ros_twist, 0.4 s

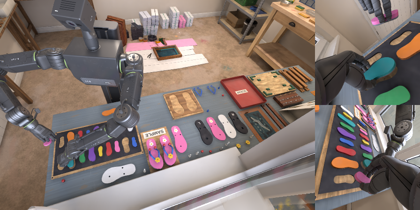R 417 -239 842, 12 -4 -99, 32 95 0, 18, tips 13 23 104, 20 54 105, 5 54 106, -8 34 52, -18 33 47. L 511 -123 784, -7 -2 -100, -36 93 1, 29, tips 13 -18 104, 20 -59 105, 5 -59 105, -8 -35 52, -18 -34 47. Base. Camera 737 340 1678, -59 1 -81, -5 100 5

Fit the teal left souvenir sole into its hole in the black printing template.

right_twist: {linear: {x: -0.002, y: -0.001, z: 0.000}, angular: {x: 0.00, y: -0.01, z: 0.01}}
right_gripper: {position: 0.003}
right_thumb: {thumb_x: 0.000, thumb_y: 0.000, thumb_z: 0.000}
right_index: {index_x: 0.000, index_y: 0.000, index_z: 0.000}
right_middle: {middle_x: 0.000, middle_y: 0.000, middle_z: 0.000}
right_ring: {ring_x: 0.000, ring_y: 0.000, ring_z: 0.000}
right_little: {little_x: 0.000, little_y: 0.000, little_z: 0.000}
left_twist: {linear: {x: 0.008, y: 0.004, z: -0.014}, angular: {x: 0.02, y: -0.02, z: 0.01}}
left_gripper: {position: 0.013}
left_thumb: {thumb_x: 0.000, thumb_y: 0.000, thumb_z: 0.000}
left_index: {index_x: 0.000, index_y: 0.000, index_z: 0.000}
left_middle: {middle_x: 0.000, middle_y: 0.000, middle_z: 0.000}
left_ring: {ring_x: 0.000, ring_y: 0.000, ring_z: 0.000}
left_little: {little_x: 0.000, little_y: 0.000, little_z: 0.000}
cmd_vel: {linear: {x: 0.000, y: 0.000}, angular: {z: 0.000}}
